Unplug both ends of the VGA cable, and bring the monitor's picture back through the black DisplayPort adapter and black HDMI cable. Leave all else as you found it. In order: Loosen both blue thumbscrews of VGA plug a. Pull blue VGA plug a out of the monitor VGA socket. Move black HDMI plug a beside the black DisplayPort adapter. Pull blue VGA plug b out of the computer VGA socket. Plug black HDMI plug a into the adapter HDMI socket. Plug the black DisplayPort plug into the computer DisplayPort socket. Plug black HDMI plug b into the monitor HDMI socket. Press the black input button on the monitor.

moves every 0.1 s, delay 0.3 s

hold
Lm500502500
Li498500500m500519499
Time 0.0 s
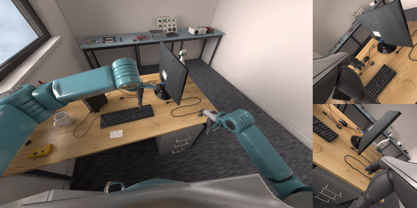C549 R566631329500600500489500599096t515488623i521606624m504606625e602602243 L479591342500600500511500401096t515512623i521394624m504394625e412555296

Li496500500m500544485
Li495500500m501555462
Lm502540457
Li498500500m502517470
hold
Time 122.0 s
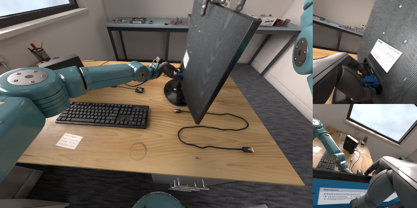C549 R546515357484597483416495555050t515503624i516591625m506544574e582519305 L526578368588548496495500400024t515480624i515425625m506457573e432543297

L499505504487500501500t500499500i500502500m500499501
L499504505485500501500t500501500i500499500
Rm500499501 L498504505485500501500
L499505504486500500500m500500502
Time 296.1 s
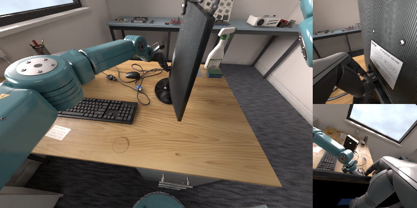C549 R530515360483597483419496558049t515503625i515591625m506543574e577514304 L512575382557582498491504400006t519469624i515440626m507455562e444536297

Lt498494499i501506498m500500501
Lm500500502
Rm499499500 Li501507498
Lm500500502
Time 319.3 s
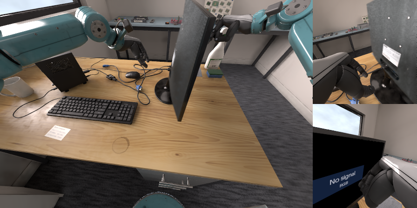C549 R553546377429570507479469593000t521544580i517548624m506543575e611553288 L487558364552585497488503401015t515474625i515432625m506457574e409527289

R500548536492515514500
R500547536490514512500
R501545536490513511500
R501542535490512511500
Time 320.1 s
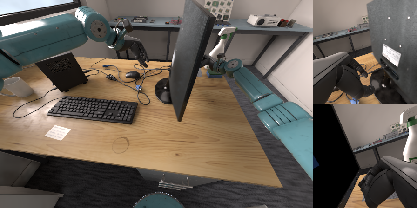C549 R553585407413540530530494595000t521544580i517548624m506543575e588569298 L487558364552585497489503401015t515474625i515432625m506457574e409527289

R500501502499501500500
hold
R500500501500500500500
hold
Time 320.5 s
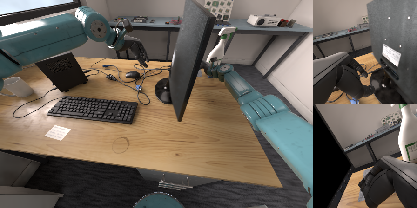C549 R552590412413537533536500593000t521544580i517548624m506543575e582567301 L487558364552585497489503401015t515474625i515432625m506457574e409527289

hold
hold
R493499500
R486500500
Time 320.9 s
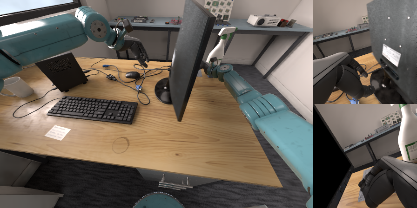C549 R552590412413537533536500593000t521544580i517548624m506543575e582567301 L487558364552585497488503401015t515474625i515432625m506457574e409527289

R480500501
R477500502
R480500501
R486499501
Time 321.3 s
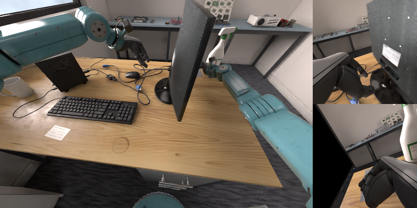C549 R549590412413537533536500593000t521544580i517548624m506543575e581568301 L487558364552585497488503401015t515474625i515432625m506457574e409527289

R493500500
hold
hold
R500500500
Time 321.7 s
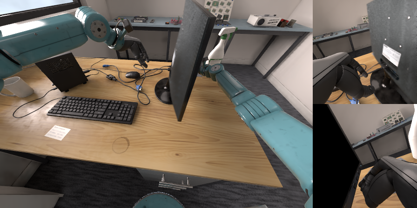C549 R541590412413537533536500593000t521544580i517548624m506543575e579568302 L487558364552585497489503401015t515474625i515432625m506457574e409527289

hold
R498500501
R496500501
R495500501
R495501501
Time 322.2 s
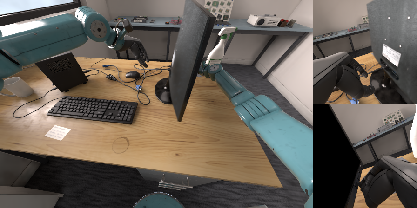C549 R541590412413537533536500593000t521544580i517548624m506543575e578568302 L487558364552585497488503401015t515474625i515432625m506457574e409527289

R494501501
R494501501
R500500499
R500500499
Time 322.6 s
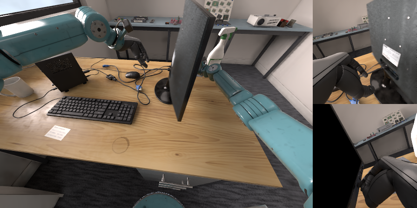C549 R539590413414537534536500593000t521544580i517547624m506543575e577568302 L487558364552585497488503401015t515474625i515432625m506457574e408527289

hold
hold
hold
hold
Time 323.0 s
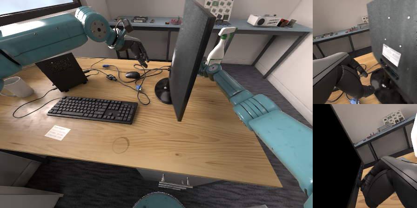C549 R540590413413537533536500593000t521544580i517547624m506543575e578568302 L487558364552585497488503401015t515474625i515432625m506457574e409527289

R514500498
R526500497
R522500498
R508501499
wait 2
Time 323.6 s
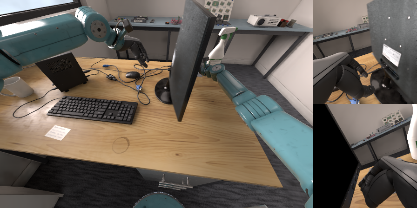C549 R546590412413537533536500593000t521544580i517548624m506543575e580568301 L487558364552585497488503401015t515474625i515432625m506457574e409527289

R506496494
R512492487
R518488479
R519485473
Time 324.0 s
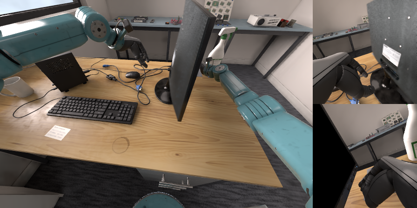C549 R547590412413537533536500593000t521544580i517548624m506543575e583569300 L487558364552585497488503401015t515474625i515432625m506457574e409527289

R515482467
R510481464e544492471
R506481462
R504481462
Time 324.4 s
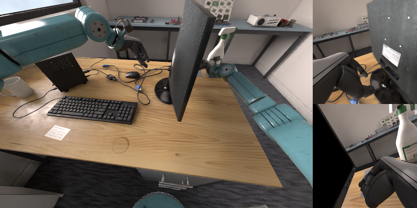C549 R555585402414538534536500593000t521544580i517548624m506543575e601571290 L487558364552585497488503401015t515474625i515432625m506457574e409527289

R503482462
R503481462
R504481463
R504482466
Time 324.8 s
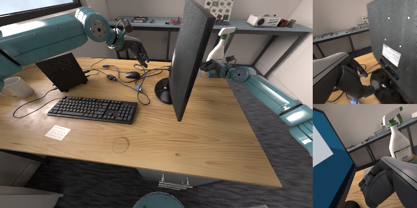C549 R558577386414538534537500593000t521544580i517548624m506543575e616566278 L487558364552585496488503401015t515474625i515432625m506457574e409527289

R502487473
R501491481
R501495490
hold
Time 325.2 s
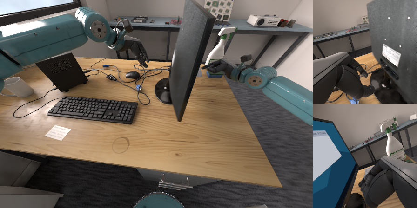C549 R560570371414538534537500593000t521544580i517548624m506543575e625560267 L487558364552585497488503401015t515474625i515432625m506457574e409527289

hold
hold
hold
Ri500501500
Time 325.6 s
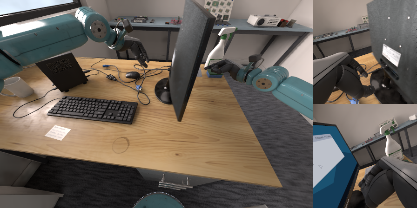C549 R560568368414537534536500593000t521544580i517548624m506543575e627558265 L487558364552585497488503401015t515474625i515432625m506457574e409527289

Rt500500508i499509503m500500504
Rt498491529i499528505m499502520
Rt496467542i501545502m498523542
Rt495449533i504543498m498555544
Rt497455514i505531495m499553527
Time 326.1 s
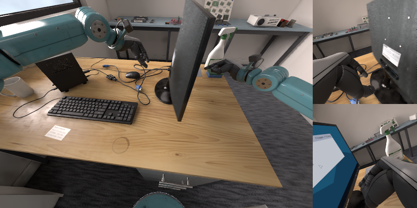C549 R560568368413537533536500593000t521544586i517554626m506543578e627558265 L487558364552585497488503401015t515474625i515432625m506457574e409527289

Rt498473499m500539507
Rt499489497m500518499
Rm500508500
Rt500498500m500503500
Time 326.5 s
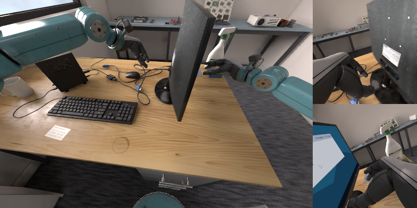C549 R560568368413537533536500593089t516495625i520603625m504594626e627558265 L487558364552585497488503401015t515474625i515432625m506457574e409527289

hold
R504497496 L498498496t501506500i500495500
R510493489 L494495489t501512500i500489500
R517489482 L489492482t500516500i499484500
